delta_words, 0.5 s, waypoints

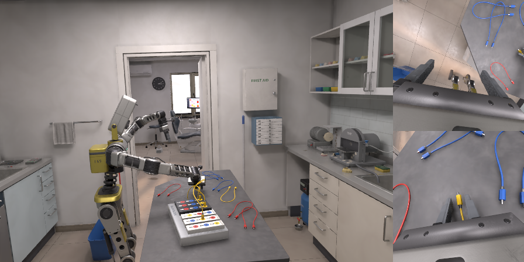R -8 659 1813, 12 71 70, 98 0 -17, 29. L -238 392 2186, 24 97 4, 26 -2 -97, 110. Base. Camera 679, -1 15 99, 100 4 0

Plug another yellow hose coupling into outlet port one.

R down 4 tipaway 0 close 29 B500500500
